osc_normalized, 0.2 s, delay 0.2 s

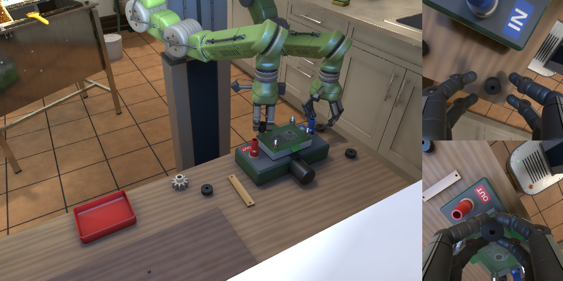R 453 -53 996, 0 0 -100, -85 52 0, 7, tips 19 -11 146, 18 11 145, -18 12 146, -18 -12 145. L 432 196 919, 0 0 -100, -91 -41 0, 44, tips 18 30 147, 18 -30 147, -18 -30 147, -18 30 147. Base. Camera 1087 -517 1548, -71 34 -61, 45 89 -3

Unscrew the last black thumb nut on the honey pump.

[0.000, -0.001, 0.001, 0.002, 0.000, 0.642, 1.00, 0.000, 0.000, 0.000, 0.000, 0.000, 0.000, 0.000, 0.000, 0.000, 0.000, 0.000, 0.000, 0.000, 0.000, 0.000, 0.000, 0.000, 0.000, 0.30, 0.000, 0.000, 0.000, 0.000, 0.000, 0.000, 0.000, 0.000, 0.000, 0.000, 0.000, 0.000, 0.000, 0.000, 0.000]
